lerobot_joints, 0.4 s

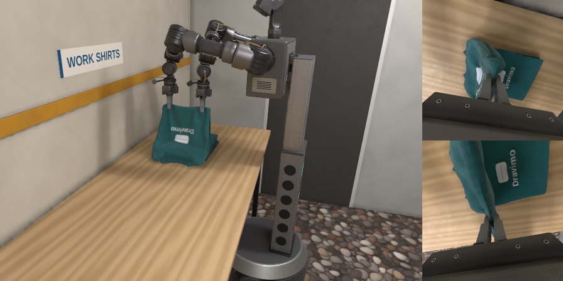R joints 109 -21 -113 96 -56 14 23, 379 124 275, 0 3 -100, 9 -100 -3, 7. L joints 105 12 -121 87 -65 16 -10, 567 141 275, 0 3 -100, 9 -100 -3, 8. Torso joints 883. Base. Camera -242 1733 749, 31 -88 -35, -94 -34 3
{"right_j1.pos": 109.0, "right_j2.pos": -21.0, "right_j3.pos": -113.4, "right_j4.pos": 95.7, "right_j5.pos": -56.2, "right_j6.pos": 14.0, "right_j7.pos": 22.7, "right_grip.pos": 7, "left_j1.pos": 105.0, "left_j2.pos": 11.7, "left_j3.pos": -120.7, "left_j4.pos": 87.1, "left_j5.pos": -65.2, "left_j6.pos": 15.6, "left_j7.pos": -10.4, "left_grip.pos": 7, "t1.pos": 883.3, "forward.pos": 0.0, "left.pos": 0.0, "turn_left.pos": 0.0}

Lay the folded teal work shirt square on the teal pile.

{"right_j1.pos": 107.3, "right_j2.pos": -18.3, "right_j3.pos": -114.7, "right_j4.pos": 99.0, "right_j5.pos": -54.8, "right_j6.pos": 10.5, "right_j7.pos": 22.2, "right_grip.pos": 4, "left_j1.pos": 103.3, "left_j2.pos": 8.4, "left_j3.pos": -121.0, "left_j4.pos": 84.1, "left_j5.pos": -65.6, "left_j6.pos": 15.4, "left_j7.pos": -9.5, "left_grip.pos": 8, "t1.pos": 883.3, "forward.pos": 0.0, "left.pos": 0.0, "turn_left.pos": 0.0}
